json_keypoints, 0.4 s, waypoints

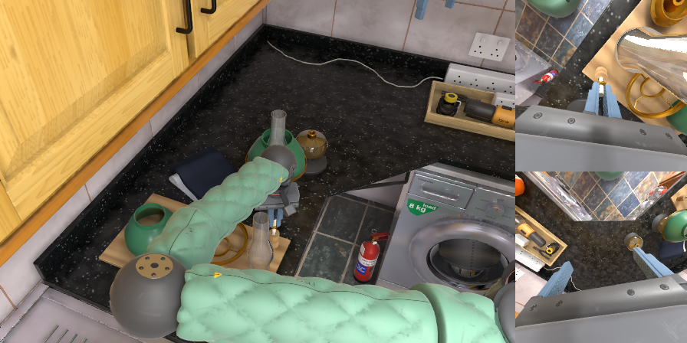R 689 -275 552, 0 0 -100, 0 100 0, 110. L 652 248 111, 0 0 -100, 50 87 0, 9. Base. Camera 53 752 1027, 58 -43 -69, -59 -81 1
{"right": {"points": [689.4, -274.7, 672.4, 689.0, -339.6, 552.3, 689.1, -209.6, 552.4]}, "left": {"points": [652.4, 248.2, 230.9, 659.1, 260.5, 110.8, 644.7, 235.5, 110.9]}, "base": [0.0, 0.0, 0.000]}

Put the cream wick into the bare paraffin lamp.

{"right": {"points": [688.7, -274.6, 672.8, 688.3, -339.4, 552.7, 688.4, -209.4, 552.9]}, "left": {"points": [648.3, 214.5, 331.0, 654.2, 225.7, 211.0, 641.1, 202.9, 211.1]}, "base": [-0.2, 0.0, 0.000]}
